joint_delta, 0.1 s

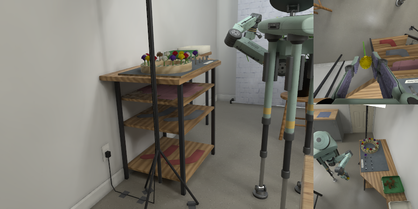R joints -64 119 62 104 -111 -109 -97, 658 59 921, 16 19 -97, -75 66 0, 32. Torso joints 432. Base. Camera -1381 896 1130, 96 -5 -28, -7 -100 -6

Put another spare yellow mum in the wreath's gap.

R499498502505502504498498 T524 B500500500
